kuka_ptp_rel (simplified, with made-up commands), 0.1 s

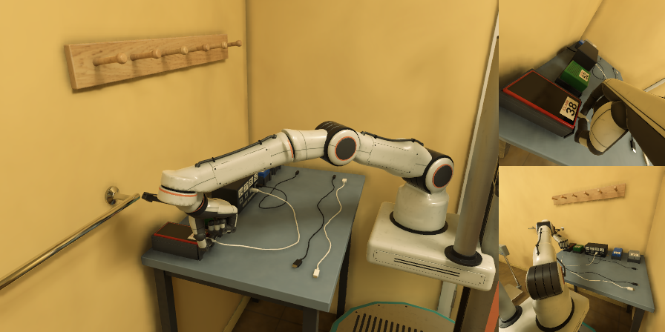R joints -48 63 40 -80 137 83, 583 401 32, 0 -7 -100, 2 -100 7, 0, tips 23 55 153, 26 82 156, 9 63 90, -14 59 81, -31 59 73. Torso joints 417. Base. Camera 70 1158 620, 42 -83 -36, -90 -45 -2

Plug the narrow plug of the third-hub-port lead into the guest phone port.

PTP_REL {A1 0.12, A2 0.62, A3 -1.15, A4 -0.69, A5 0.99, A6 -0.77}
SET_middle({middle_x 0.0, middle_y 0.9, middle_z -0.7})
SET_ring({ring_x -0.9, ring_y 1.7, ring_z -1.2})
